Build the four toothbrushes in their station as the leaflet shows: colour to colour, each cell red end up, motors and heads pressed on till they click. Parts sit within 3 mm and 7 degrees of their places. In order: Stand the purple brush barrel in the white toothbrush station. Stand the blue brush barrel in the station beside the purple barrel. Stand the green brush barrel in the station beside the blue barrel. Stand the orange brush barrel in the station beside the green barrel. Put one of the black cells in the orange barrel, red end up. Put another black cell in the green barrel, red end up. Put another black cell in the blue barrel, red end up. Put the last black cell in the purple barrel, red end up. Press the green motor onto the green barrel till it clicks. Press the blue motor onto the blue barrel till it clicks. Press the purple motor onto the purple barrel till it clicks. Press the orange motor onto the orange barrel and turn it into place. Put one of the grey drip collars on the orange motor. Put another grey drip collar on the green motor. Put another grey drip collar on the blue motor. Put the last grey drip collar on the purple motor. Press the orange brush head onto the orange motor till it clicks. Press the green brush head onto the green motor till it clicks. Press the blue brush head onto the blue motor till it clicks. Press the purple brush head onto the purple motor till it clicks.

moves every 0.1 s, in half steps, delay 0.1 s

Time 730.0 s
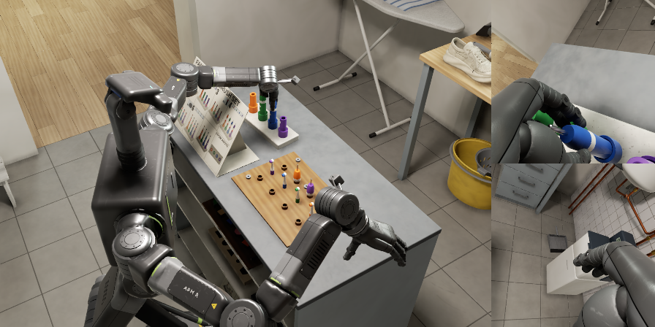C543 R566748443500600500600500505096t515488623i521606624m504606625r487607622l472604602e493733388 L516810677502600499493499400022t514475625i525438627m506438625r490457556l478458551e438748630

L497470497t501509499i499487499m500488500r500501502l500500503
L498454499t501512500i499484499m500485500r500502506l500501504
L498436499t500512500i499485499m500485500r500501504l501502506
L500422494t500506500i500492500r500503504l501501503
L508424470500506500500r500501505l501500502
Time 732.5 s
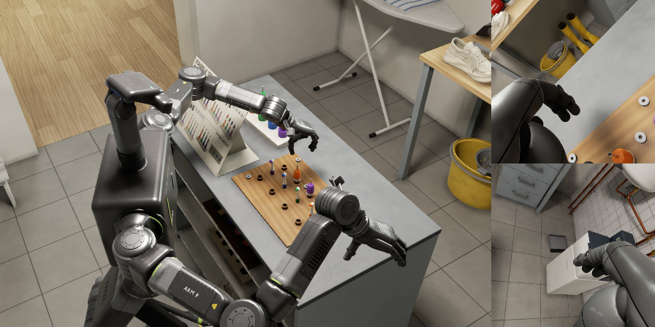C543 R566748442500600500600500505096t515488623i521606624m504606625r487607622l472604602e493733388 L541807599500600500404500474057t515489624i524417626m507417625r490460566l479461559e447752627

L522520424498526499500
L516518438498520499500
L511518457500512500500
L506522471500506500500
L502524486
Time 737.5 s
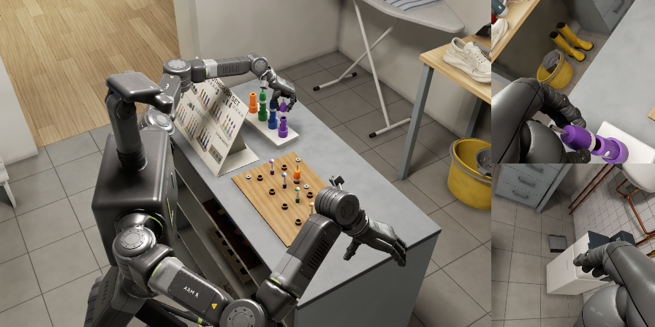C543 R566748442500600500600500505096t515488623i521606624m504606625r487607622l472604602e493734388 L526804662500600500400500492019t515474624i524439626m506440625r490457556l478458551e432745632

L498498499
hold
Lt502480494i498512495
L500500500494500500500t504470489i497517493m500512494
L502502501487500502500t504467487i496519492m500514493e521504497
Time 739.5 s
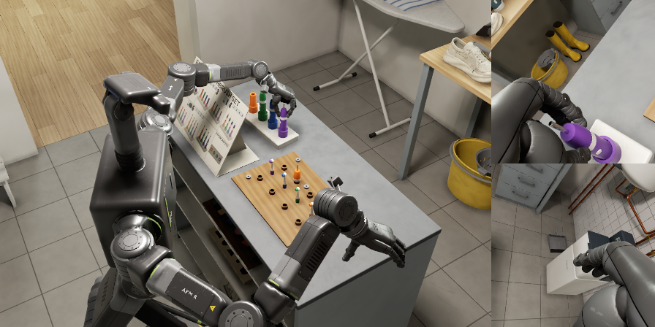C543 R565747442500600500600500505096t515488623i521606624m504606625r487607622l472604602e493733388 L526811663500600494400500491017t516473624i526440625m507441625r490457556l478458551e436748631

L498530496
L498522496
L497510497
L498500496
L498492496
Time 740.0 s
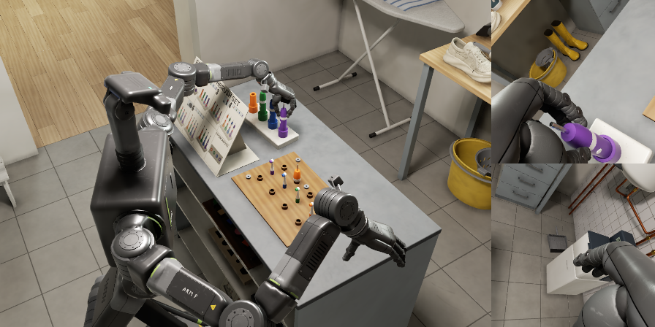C543 R566748442500600500600500505096t515488623i521606624m504606625r487607622l472604602e493734388 L526810663499600494400498492017t516473624i526440625m507440625r490457556l478458551e436747631

L498486496
L498484496498498499500
L498486496498486499500
L497490497500474500500
L497494497500468500500t505470489i495516494m498516492
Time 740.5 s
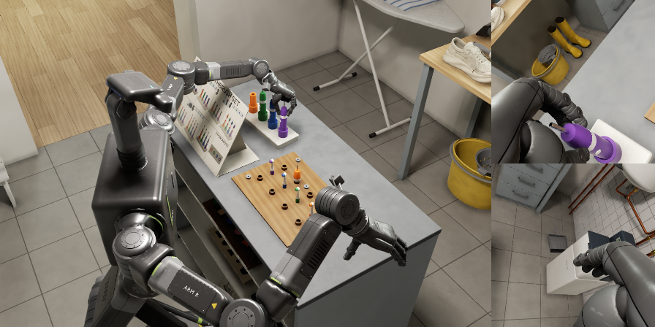C543 R566748442500600500600500505096t515488623i521606624m504606625r487607622l472604602e493733388 L526809663499600493401498486017t514472624i526440625m508440625r490457556l478458551e435746631

L497496497501468498500t505474491i495514495m498514493
L497496497501480498500t505476493i495513496m498513494
Lt504476492i496514495
L498496499
hold
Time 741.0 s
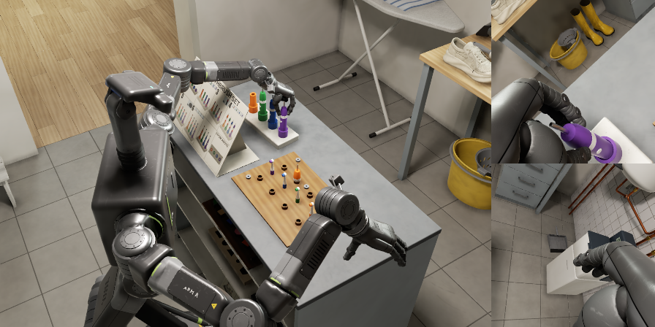C543 R566748442500600500600500505096t515488623i521606624m504606625r487607622l472604602e493733388 L526808663500600494405498468018t516472624i525439626m506440625r490457556l478458551e432744632

hold
L497504497500502500500
L497510497500504500500
L497508497500504500500
hold
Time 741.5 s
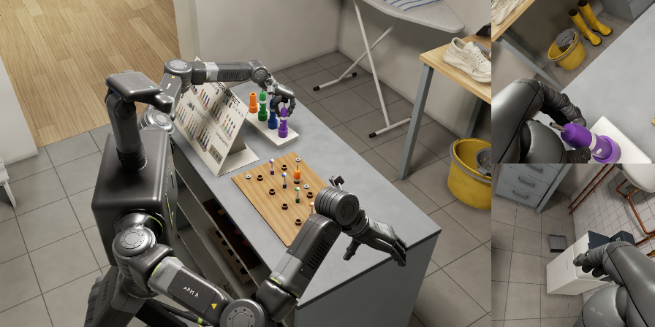C543 R566748442500600500600500505096t515488623i521606624m504606625r487607622l472604602e493733388 L526810663500600494405498470018t516472624i525439626m506440625r490457556l478458551e432745632

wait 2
Lt501488497i498508498m500506497
Lt501500500i500501500m500501500
L500498497t500501500i500499500m500499500
L500496497t500501500i500498500m500498500
L498492499t500501500i500497500m500497500
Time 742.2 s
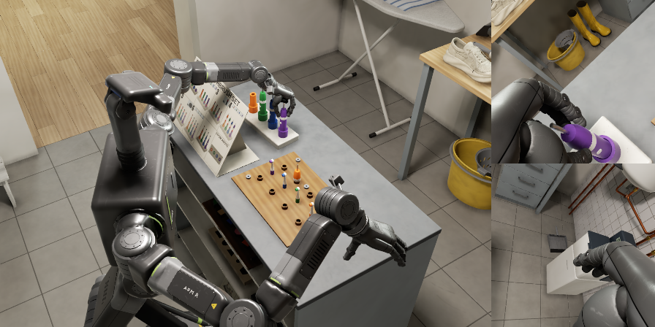C543 R566748442500600500600500505096t515488623i521606624m504606625r487607622l472604602e493733388 L526810663500600494404498471021t516475624i525438626m506440626r490457556l478458551e432745632

L498486499t500502500i500497500m500497500
L498472499t500507500i499490499m500489500r500501502l500501501
L497454497t499511500i499486499m500485500r500502506l501502505
L497432497500500500500t499515500i499484499m500482500r500501505l500501504
L499422492t499509500r500501503l500501503
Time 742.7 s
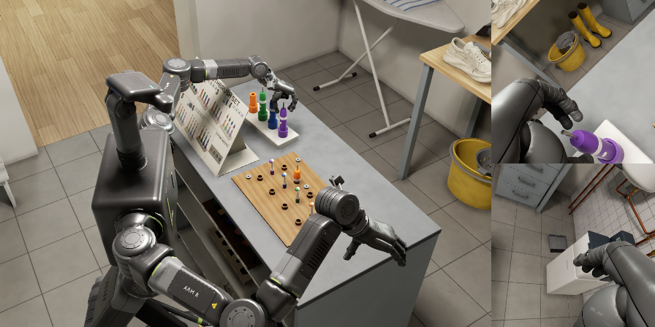C543 R566748442500600500600500505096t515488623i521606624m504606625r487607622l472604602e493733388 L526801663500600494404498471048t515486625i524422625m506423626r490459561l479460555e431743632

L504442461500494500500t500504500r500500502l500500502
L509474428502484501500r500500502
L511504407502476501500r500500502
L513522398503468500500r500500502l500500502
L512528400503464500500r500500502
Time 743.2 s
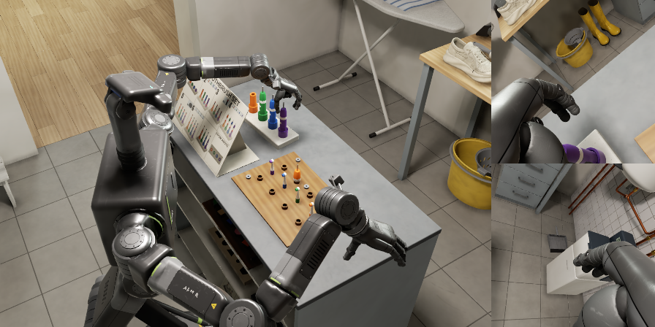C543 R566748442500600500600500505096t515488623i521606624m504606625r487607622l472604602e493733388 L528796648500600495409498458057t515490624i524417625m506417626r490459563l478460557e428741632

L512528403503462500500r500500502
L513528408503462500500l501500501
L511528410502462501500r500501501e552526492
L511528407503462503500
L514526404504464501500l500501501
